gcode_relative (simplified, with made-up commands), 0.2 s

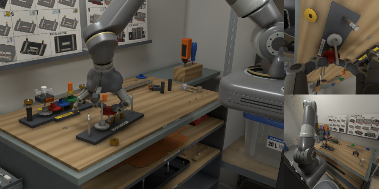R 495 261 966, 18 -35 -92, 93 35 5, 15, tips 0 -22 157, 30 109 168, 0 17 160, -30 109 168. Base. Camera -183 1071 1375, 53 -79 -32, -82 -57 4

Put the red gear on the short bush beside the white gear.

G91 G1 X-0.1 Y-1.0 Z-15.5 A0.0 B0.0 C0.0 S0.1
